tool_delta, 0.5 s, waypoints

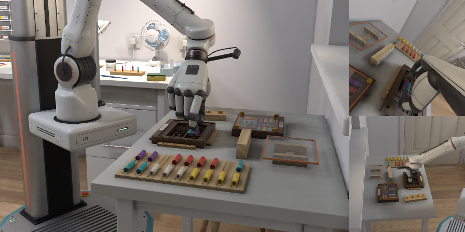R 66 350 1127, 0 100 -2, -26 -2 -97, 24, tips 24 36 155, 24 98 157, 9 64 89, -14 60 80, -31 59 73. Base. Camera 377, 0 27 96, 100 -1 0

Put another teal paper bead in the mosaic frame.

R554578474501499500503t499498500i500502499m500498516r500498511l501497511
